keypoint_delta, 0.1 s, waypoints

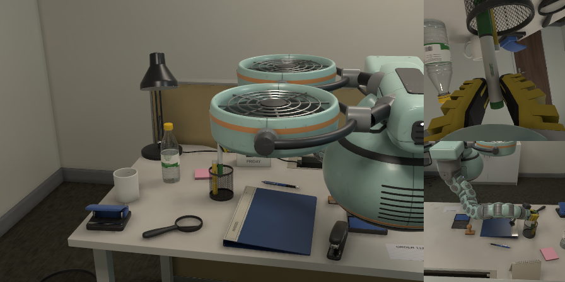R 19 598 1554, -87 44 -24, 26 -2 -96, 15. Camera 775, -1 35 94, 100 3 0

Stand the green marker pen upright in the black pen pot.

R501551499501501496499501505
